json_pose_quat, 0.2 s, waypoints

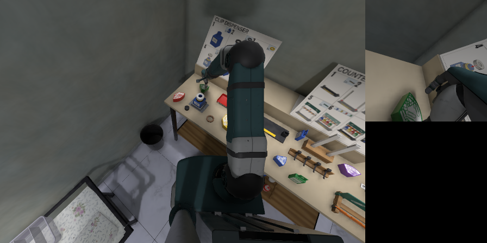R 704 52 74, 2 -9 -100, 98 18 1, 44, tips 15 6 124, 15 88 125, 6 43 74. Base. Head 2 62. Camera 4 176 804, 47 2 -88, 4 -100 0
{"arm": {"position": [0.704, 0.052, 0.074], "rotation": [0.037, 0.639, 0.768, -0.026], "gripper": 0.044, "thumb": [0.015, 0.006, 0.124], "index": [0.015, 0.088, 0.125], "middle": [0.006, 0.043, 0.074]}, "base": [0.000, 0.000, 0.000], "head": [0.042, 1.081]}

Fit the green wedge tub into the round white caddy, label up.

{"arm": {"position": [0.704, 0.053, 0.072], "rotation": [0.037, 0.638, 0.769, -0.027], "middle": [0.006, 0.044, 0.074]}}
